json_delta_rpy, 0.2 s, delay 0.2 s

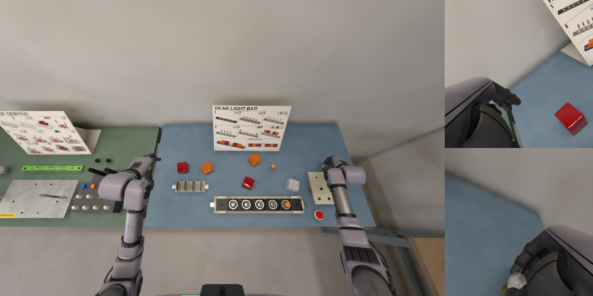R 466 -580 87, 0 0 -100, 87 -50 0, 16, tips 15 32 124, 22 62 125, 5 63 125, -12 41 58, -27 38 54. L 400 309 231, 0 0 -100, -100 0 0, 96, tips 15 12 123, 26 -105 124, 5 -106 125, -16 -106 122, -40 -102 103. Base. Head 0 66. Camera 220 0 892, 41 0 -91, 0 -100 0

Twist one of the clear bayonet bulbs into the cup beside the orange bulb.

{"right": {"position": {"x": -0.1, "y": 0.0, "z": 0.4}, "grip": 0.01}}
